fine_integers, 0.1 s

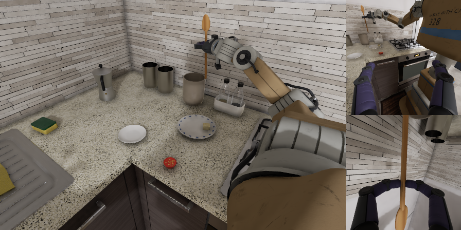R 439 -837 352, 71 -69 -13, 67 72 -16, 5, tips 0 -12 129, 0 10 130. L 342 75 211, -45 -88 -13, -89 44 7, 126, tips 0 75 146, 0 -74 147. Camera 69 -74 565, 47 -67 -58, -82 -58 0
43861,-83746,35175,5220,16663,-6933,510,0,-1189,12920,0,980,13019,34182,7501,21059,9742,-14704,7586,12610,0,7455,14602,0,-7408,14653

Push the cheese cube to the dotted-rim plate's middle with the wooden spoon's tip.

40194,-80445,34986,3280,17469,-9138,0,0,-440,12509,0,-234,12364,34123,7534,21087,9742,-14710,7610,12610,0,7455,14602,0,-7408,14653
